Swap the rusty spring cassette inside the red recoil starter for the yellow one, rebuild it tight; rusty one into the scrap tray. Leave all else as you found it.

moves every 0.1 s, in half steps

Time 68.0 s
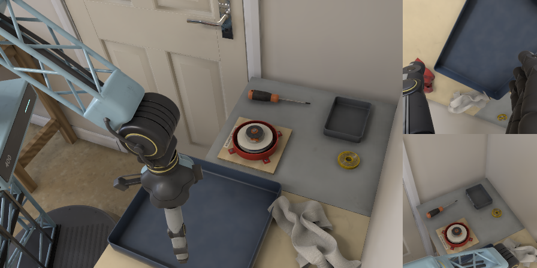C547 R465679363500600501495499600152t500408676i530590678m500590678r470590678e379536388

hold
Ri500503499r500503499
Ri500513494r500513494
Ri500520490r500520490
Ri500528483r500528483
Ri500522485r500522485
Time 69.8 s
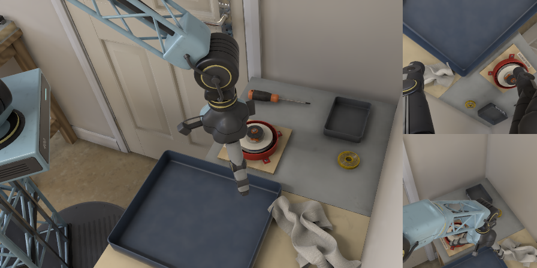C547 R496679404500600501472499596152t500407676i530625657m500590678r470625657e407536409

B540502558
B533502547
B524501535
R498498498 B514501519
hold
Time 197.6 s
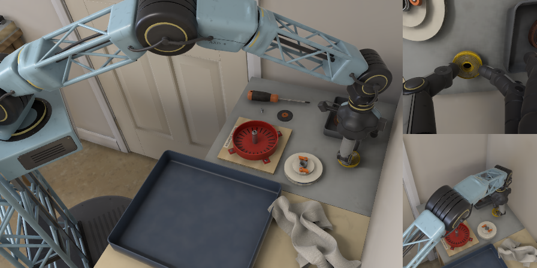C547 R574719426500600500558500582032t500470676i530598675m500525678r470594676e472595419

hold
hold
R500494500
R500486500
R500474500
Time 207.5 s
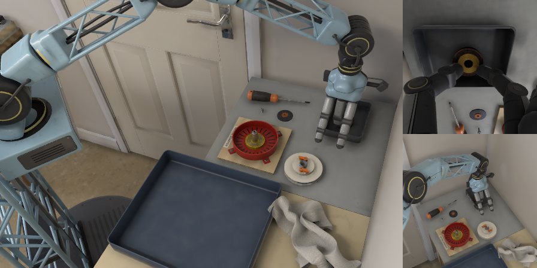C547 R576721462501600500451501413022t500476675i530625657m500522678r470625657e471602468

Rt500504500m500495500
hold
Rt500504500m500495500
Rt500504500m500495500
Rt500501500i500499501m500497499r500499501
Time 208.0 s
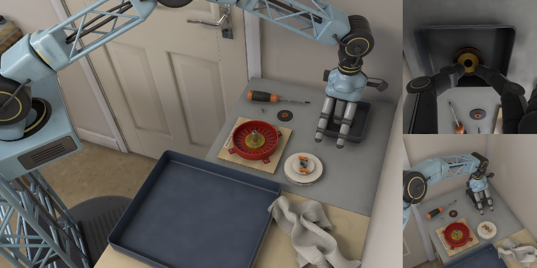C547 R576721462501600500451501413015t500479676i530625657m500518679r470625657e471602468

Rt500504498i500495504m500493497r500496503
Rt500507497i500493506m500489495r500493506
Ri500493506m500488495r500493506
Ri500492506r500492506
Ri500492506r500492506
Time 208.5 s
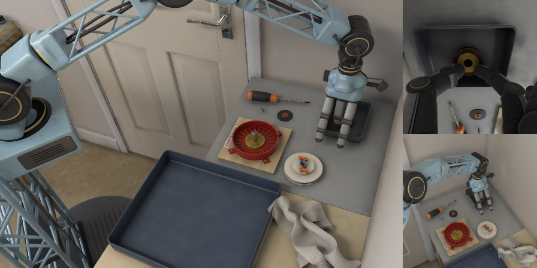C547 R576721462501600500451501413015t500479676i530615664m500518678r470616664e471602468

Ri500492506r500492506
Ri500492505r500492505
Ri500492505r500492505
Ri500492505r500492505
R500500500i500492505r500492504
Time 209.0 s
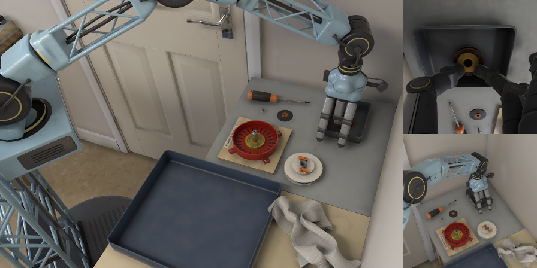C547 R576721462501600501451501413015t500479676i530604672m500518678r470604672e471602468

R500496500
R500492500t500506498i500497501m500490496r500496502
R500486500t500503499m500494498r500496501
R500486500i500503498m500495498r500501499
R500488500i500504497r500505497
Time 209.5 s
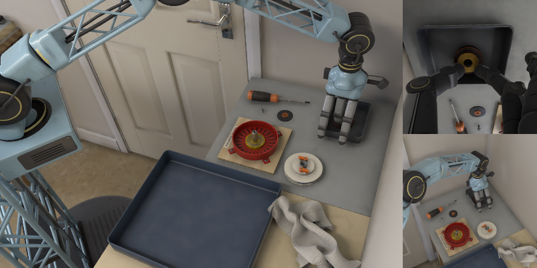C547 R576718462500600500451501413015t500479676i530600674m500518678r470598674e471601468

Ri500505497r500508496
Ri500505497r500507497
hold
hold
R500492500
R500484500
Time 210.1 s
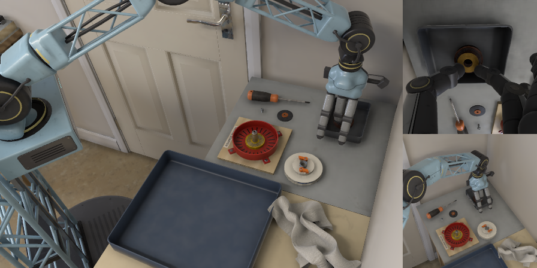C547 R576717462500600500451500413015t500479676i530606671m500518678r470606671e471600468

R500472500i500502499r500501499
R500462500
R500452500
R496444499500498500500
R486444497498488502500
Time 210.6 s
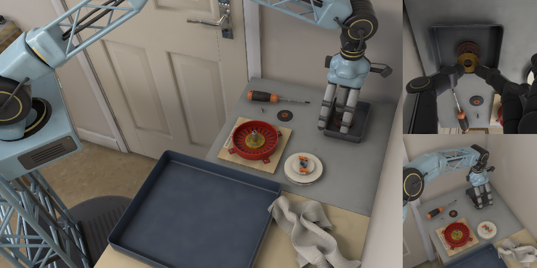C547 R576707462501600500452501412015t500479676i530607670m500518678r470607670e468594467

R471446492498476502500
R451452489500460502500
R432458481500444502500i500499501m500494498r500499501
R417468476500430502500t500504498i500496502m500493497r500497502
R405478476500420502500t500505498i500494503m500491497r500494503
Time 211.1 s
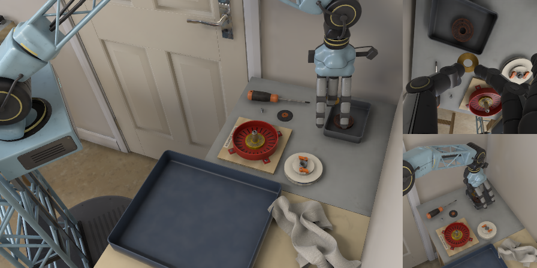C547 R561695458500600500492500400015t500479676i530606670m500518678r470606670e458574465

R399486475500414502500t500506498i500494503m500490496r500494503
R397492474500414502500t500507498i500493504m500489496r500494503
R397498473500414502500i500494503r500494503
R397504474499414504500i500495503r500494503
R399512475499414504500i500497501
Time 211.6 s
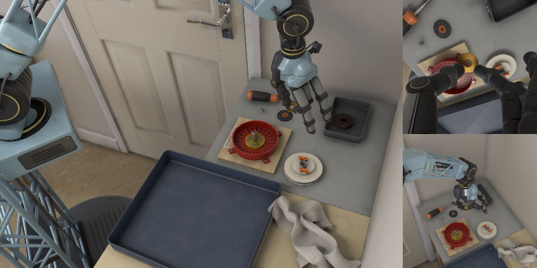C547 R534694451501600499566499425015t500479676i530597675m500517678r470597675e443553454

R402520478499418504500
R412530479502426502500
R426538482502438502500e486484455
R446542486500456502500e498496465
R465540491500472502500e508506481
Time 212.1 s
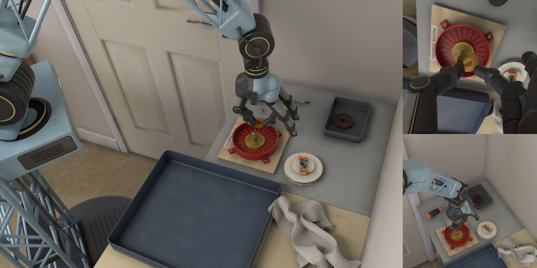C547 R513702446501600500597499477013t500479676i530595676m500516678r470595676e437546442

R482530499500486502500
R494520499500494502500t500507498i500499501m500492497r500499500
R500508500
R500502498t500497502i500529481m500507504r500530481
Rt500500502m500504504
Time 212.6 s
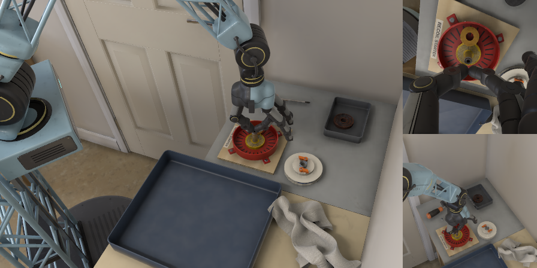C547 R510707445500600500599500484000t500485674i530600674m500508675r470601673e439547441

Rt500501502m500502503
Rt500503501i500509493m500497501
Rt500505500m500495500
Rt500499500m500502500r500502498
R501500504498500500500t500495500m500507500
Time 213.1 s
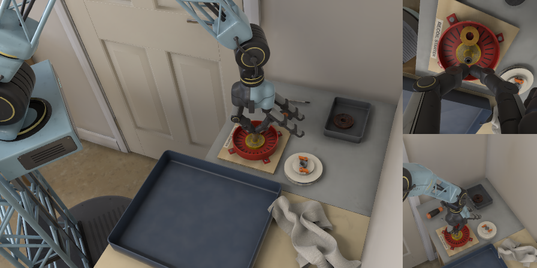C547 R510707445500600500599500484000t500487676i530625657m500509678r470623658e439547441

R502500509496500501500t500491500m500510500r500502498
R503500519494500501500t500490500m500511500
R503500527489502502500r500503497
R504500535487502502500
R507500538486502501500
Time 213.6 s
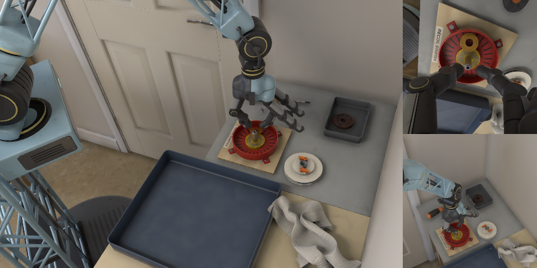C547 R511707451499600493599500483021t500477676i530625657m500521678r470622659e439549450

R507500536486502501500
R506500534485500503500
R505506529485500503500
R504512523486500501500
R502520513486500501500
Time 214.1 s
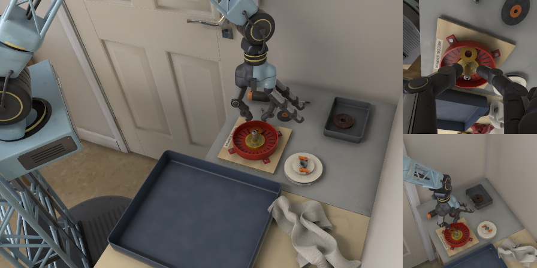C547 R513708459496598480598500482023t500476676i530625657m500522678r470622659e440553465

R501524504486500501500
R500528500487500502500
R498524498487500502500
R498518498489500502500
R500512500494500501500
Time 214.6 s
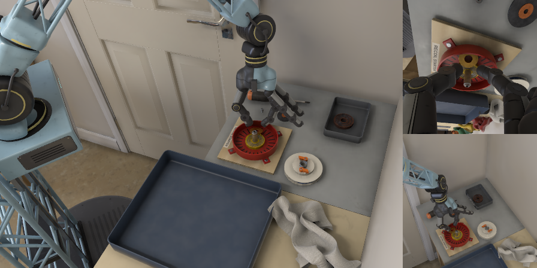C547 R513714459494595469598500482023t500476676i530625657m500522678r470622659e443559475

R500508500
hold
hold
hold
hold
R498506498
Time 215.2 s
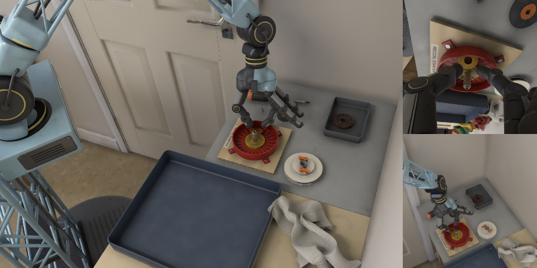C547 R513715459495595468598500482023t500476676i530625657m500522678r470622659e444560475

R499512496
R497516493
R499514494
R499512496
R500508498
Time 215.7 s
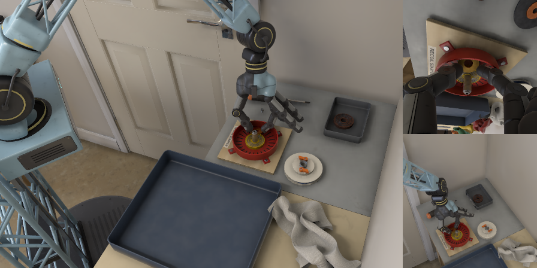C547 R512719457494595468598500482023t500476676i530625657m500522678r470622659e445562476

hold
hold
Rt500504500m500497500r500503498
Rt500506500m500495500
hold
Rt500506500m500501500
